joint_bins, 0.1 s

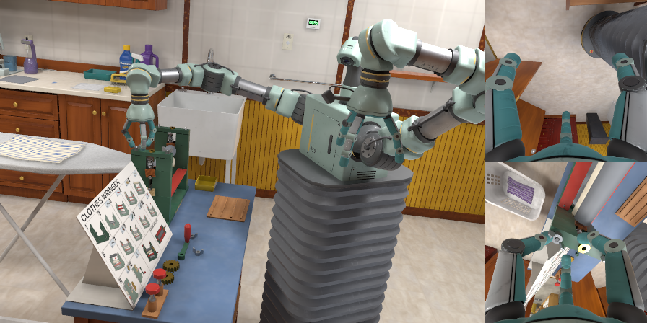R joints 107 37 -109 56 -108 111 11, 613 -350 300, -3 2 -100, -86 51 4, 43, tips 0 -32 147, 25 14 146, -25 14 147. L joints 14 130 13 108 -87 125 -112, 273 412 527, 0 0 -100, 0 -100 0, 142, tips 0 82 147, 71 -41 147, -71 -41 147. Torso joints 427. Base. Camera 900 1198 840, -38 -86 -35, -92 37 9

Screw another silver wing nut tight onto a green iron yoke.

128 129 128 129 128 128 128 76 128 128 128 128 128 128 128 128 128 128 128 128 128 128 128 128 255 128 128 128 128 128 128 128 128 128 128 128 128 128
